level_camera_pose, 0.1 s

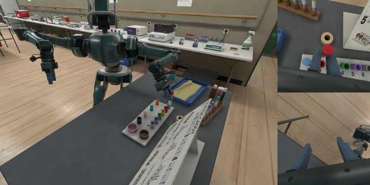R -538 419 772, -1 98 -18, -25 17 95, 60. L 199 471 671, 50 76 -41, -65 1 -76, 12. Base. Camera 1333, 1 55 84, 100 -1 0
R365605443499598482475517595060 L550618418550576459435501424012 B500500500

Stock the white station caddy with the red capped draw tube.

L547619419550576459435501424010
